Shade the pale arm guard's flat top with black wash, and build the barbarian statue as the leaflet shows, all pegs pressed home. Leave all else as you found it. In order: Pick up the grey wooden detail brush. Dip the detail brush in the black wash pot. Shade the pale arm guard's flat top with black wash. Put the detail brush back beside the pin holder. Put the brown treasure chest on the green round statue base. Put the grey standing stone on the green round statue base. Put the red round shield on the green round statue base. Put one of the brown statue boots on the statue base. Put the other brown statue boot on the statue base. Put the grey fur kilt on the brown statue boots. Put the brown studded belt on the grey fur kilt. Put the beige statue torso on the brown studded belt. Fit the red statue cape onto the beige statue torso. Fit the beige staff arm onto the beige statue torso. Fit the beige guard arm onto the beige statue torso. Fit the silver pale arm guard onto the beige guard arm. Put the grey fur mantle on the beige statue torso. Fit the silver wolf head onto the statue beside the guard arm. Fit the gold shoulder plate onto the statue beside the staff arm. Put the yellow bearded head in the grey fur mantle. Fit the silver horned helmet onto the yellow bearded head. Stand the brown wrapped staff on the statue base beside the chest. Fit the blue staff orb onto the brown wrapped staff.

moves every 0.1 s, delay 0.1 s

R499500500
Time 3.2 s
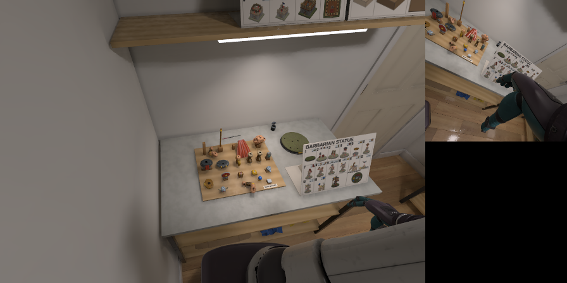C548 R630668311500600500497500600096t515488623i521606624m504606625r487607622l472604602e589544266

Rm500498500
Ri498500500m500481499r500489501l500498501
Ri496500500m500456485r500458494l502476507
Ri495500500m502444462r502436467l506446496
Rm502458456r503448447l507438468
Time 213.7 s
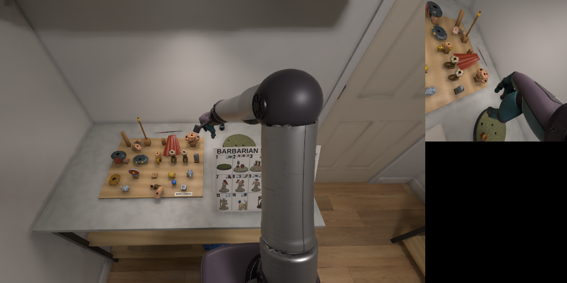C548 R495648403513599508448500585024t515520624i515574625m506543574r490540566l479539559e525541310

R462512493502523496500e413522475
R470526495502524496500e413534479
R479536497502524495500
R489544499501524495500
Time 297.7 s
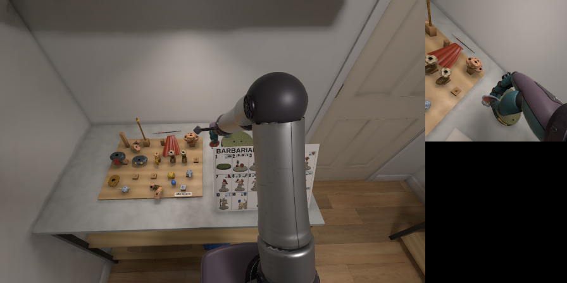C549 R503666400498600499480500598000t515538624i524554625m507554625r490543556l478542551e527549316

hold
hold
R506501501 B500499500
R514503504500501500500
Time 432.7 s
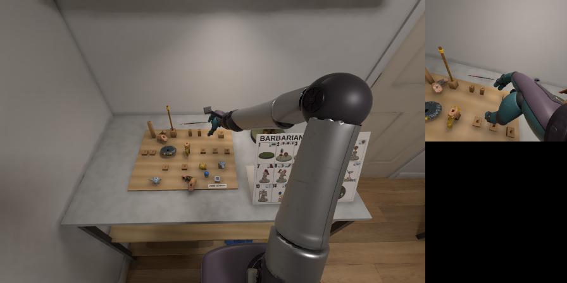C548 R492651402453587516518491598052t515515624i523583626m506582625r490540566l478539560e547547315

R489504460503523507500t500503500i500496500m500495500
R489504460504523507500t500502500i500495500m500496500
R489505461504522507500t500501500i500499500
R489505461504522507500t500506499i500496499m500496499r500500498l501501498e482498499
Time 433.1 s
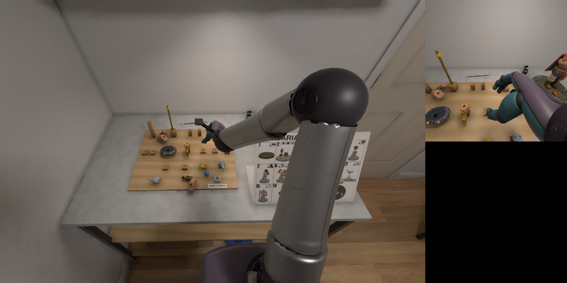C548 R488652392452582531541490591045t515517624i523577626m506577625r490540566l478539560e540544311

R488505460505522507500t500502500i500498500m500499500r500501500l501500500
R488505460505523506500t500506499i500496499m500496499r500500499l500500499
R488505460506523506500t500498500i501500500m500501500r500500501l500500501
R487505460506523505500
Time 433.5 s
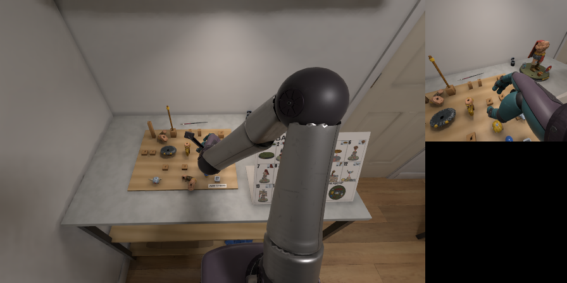C548 R484654378457575550566489574039t515521624i524574625m506574625r490540565l479539559e532544312

R487505460507522505500i500501501
R486505461507522504500
R486505461507522504500
R486505461507523504500
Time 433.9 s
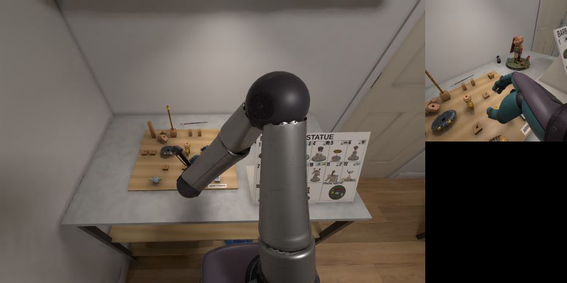C548 R481655367467570564582488556042t515518624i524575626m506575625r490540566l479539559e520549316

R486505461508523503500
R485506461508523502500
R485509462508522502500
R487516468508522502500
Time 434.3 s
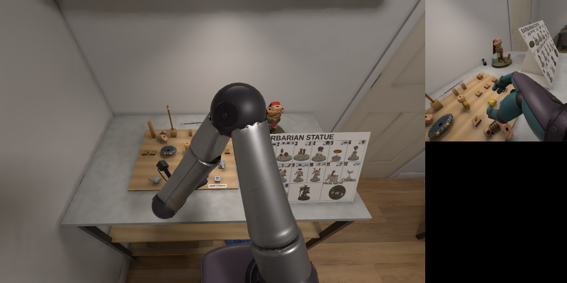C548 R477657355483562576594486532042t515518624i524575626m506575625r490540566l479539559e505557319

R489524475508522501500
R493529484508521500500e455543507
R496530491507519500500e459538501
R498525496506515500500e467527496
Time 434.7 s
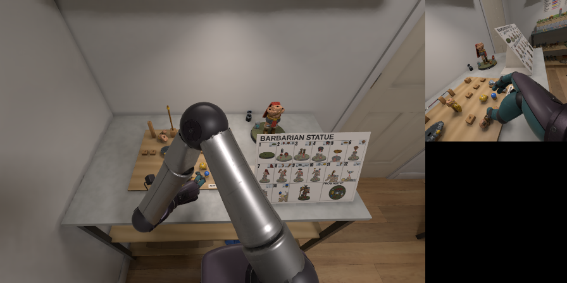C548 R475665348502555583599485507042t515518624i524575626m506575625r490540566l479539559e490570321

R500519499504510500500e476518494
R500512499e483510493
R501508499e489504493
Re493501494
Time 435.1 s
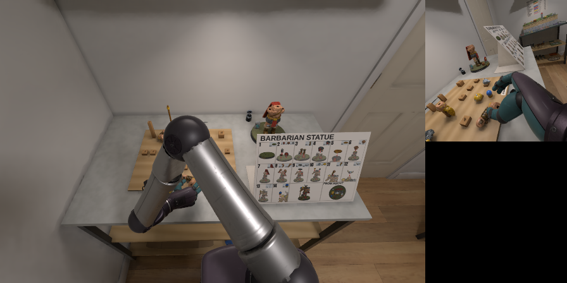C548 R475670348510552585599485498042t515518624i524575626m506575625r490540566l479539559e484575319

R501502499
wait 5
R502499500
hold
hold
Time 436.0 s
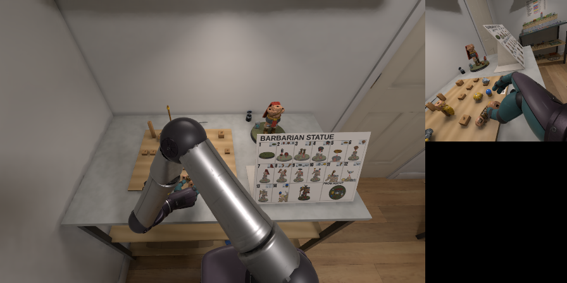C548 R475671348510552585599485498042t515518624i524575626m506575625r490540566l479539559e483575318

hold
hold
R501503499502500500500
R501508499503500500500
R500515498504499499500
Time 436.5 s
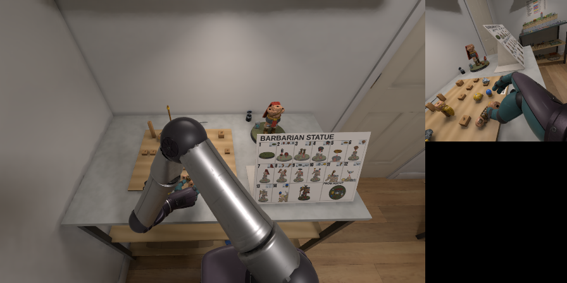C548 R475672348510551585599485498042t515518624i524575626m506575625r490540566l479539559e482576318

R500520498505499499500
R500520498
R501517498
R501511499
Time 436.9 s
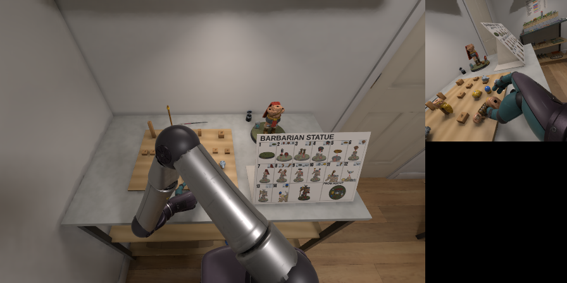C548 R475678348509547588599485498042t515518624i524575626m506575625r490540566l479539559e478583319

R501507499
hold
hold
hold
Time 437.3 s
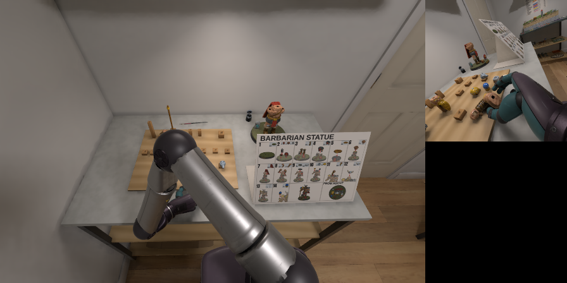C548 R475680348509547588599485498042t515518624i524575626m506575625r490540566l479539559e477585319

hold
R502500500
R503500501
hold
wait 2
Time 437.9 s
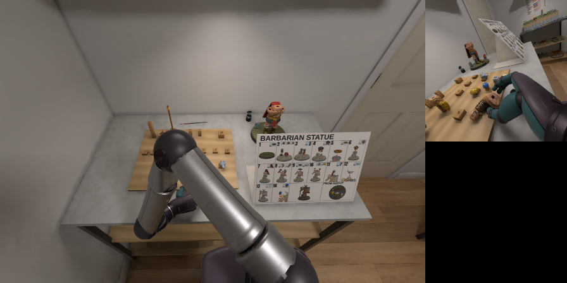C548 R475681349509547588599485498042t515518624i524575626m506575625r490540566l479539559e477585319

hold
Rt500505500i500494499m500496500
hold
Ri500494500m500496501
Rt500503500i500496500m500496500
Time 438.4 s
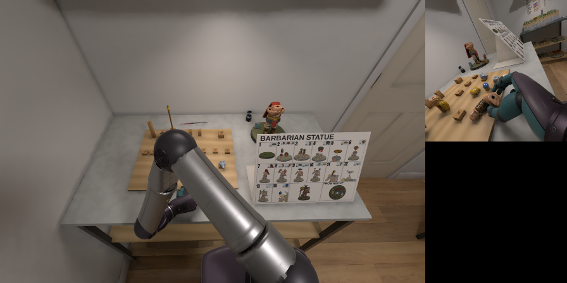C548 R475681349509547588599485498032t515523624i524569625m506571625r490540566l479539559e477585319

Rt500503500i500496500m500495500
Rt500503500i500495500m500495500
Rt500503500i500496500m500495500
Rt500499500i500501500m500495500
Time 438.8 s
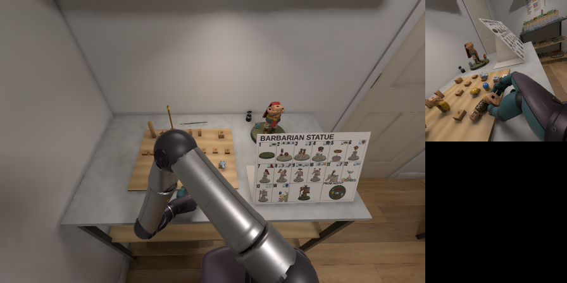C548 R475681349509547588599485498026t515524624i524566626m506565625r490540566l479539559e477585319

Rm500495500
Rm500495500
Rt500502500i500499500m500499500
Rt500511498i499494499m500497498r500500499l500500499
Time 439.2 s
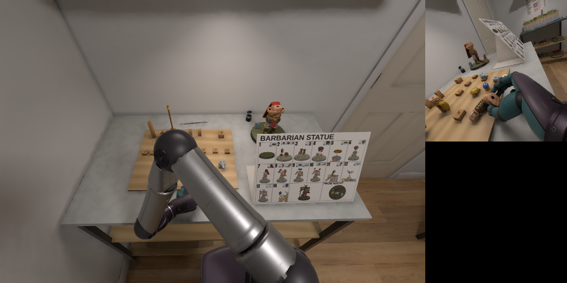C548 R475681349509547588599485498026t515523624i524566625m506562626r490540566l479539559e477585319

R501497499t501517496i499492498m500495497r500500497l500500497
R501494499t501512498i499495499m500495498l501500497
R501489499t501513497i499494498m499494497r500500497
R502484499t501515496i499492498m499492497r500500497l501501498
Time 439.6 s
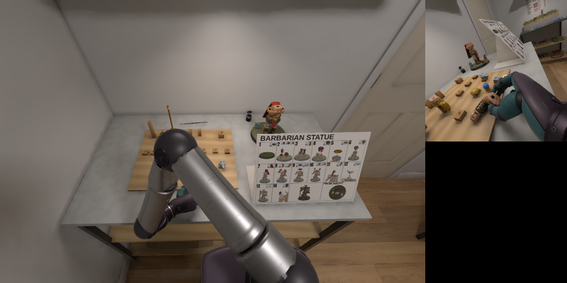C548 R475678349509547588599485498023t515526624i523565625m506562625r490540563l479539556e478583319

R502478499t501517495l501500498
R501472499t502518495i499490498m500491497r500500497l500500498
R501473499t502519495i499490497r500500497l500500498
R500477499m500490496l500500498
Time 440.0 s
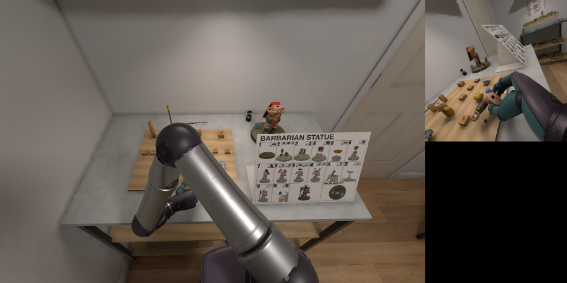C548 R476671349509547588599485498022t515526624i524565626m506562625r490540560l479540554e481576318

R501484499i499490497r500501497l500501498
R501490500m499490496l500501498
R501494500
Rr499501499l500501499
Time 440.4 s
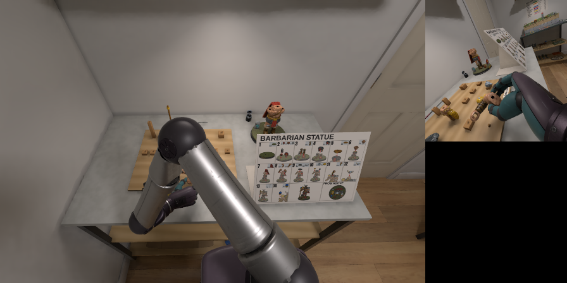C548 R475667349509547588599485498022t515526624i524564625m506562625r490541557l479541552e483573317

R501498499
hold
Rt502520494r500502499
hold
R501498499
R501494499499498500500
R502487500498495500500
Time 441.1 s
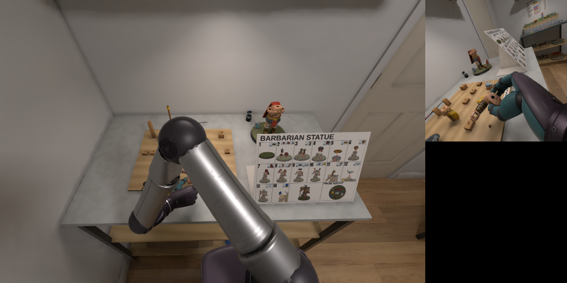C548 R476667349509547588599485498022t515526624i524564625m506562625r490543556l478541551e483572316

R504474502496491500500
R508462505495487500500
R513452513493482500500
R519450522492479500500
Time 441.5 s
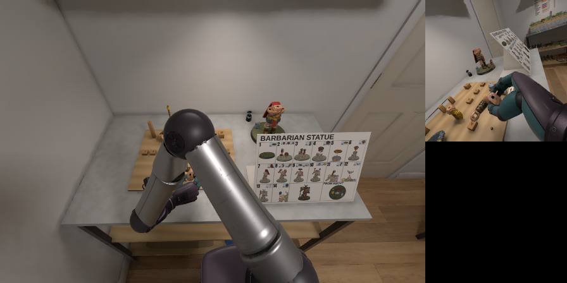C548 R477656351497552585598485513022t515526624i524564625m506562625r490543556l478541551e493560313

R526455533491478500500
R531463540491478499500
R535474546491477498500t503521494i498489497
R537482549491477497500t503523493i498488496m500489495
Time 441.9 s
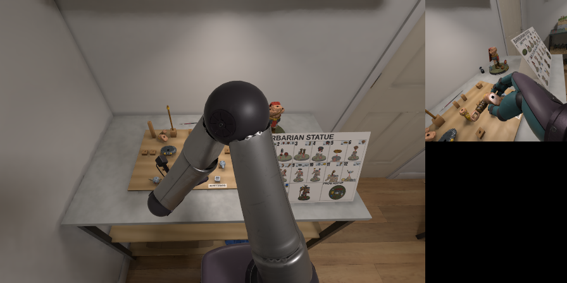C548 R483644361479560577593487535022t515526624i524564625m506562625r490543556l478541551e515542304

R538487551491477496500t503525492i498487496m499488495
R539489551491477496500
R539490552491477496500
R539491552491477495500m500489495
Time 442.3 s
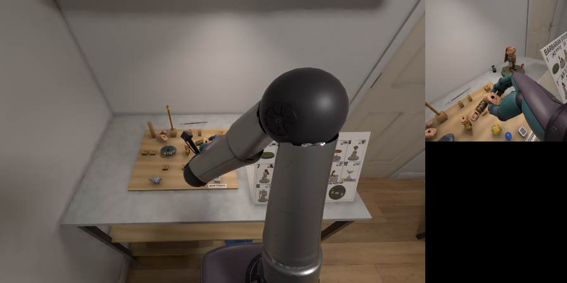C548 R494640379463569563579488560022t515526624i524564625m505561625r490543556l478541551e530536297

R539491552492477495500
R540491552493477494500
R542491551493477494500
R544491549493478493500
